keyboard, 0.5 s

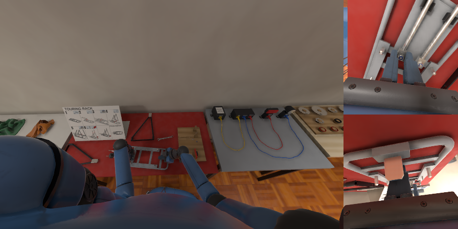R -84 878 281, -70 71 6, -8 0 -100, 0. L -302 865 278, 0 100 0, -17 0 99, 16. Base. Camera 902, 0 78 62, 100 0 0

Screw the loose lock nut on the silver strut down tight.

L> q62
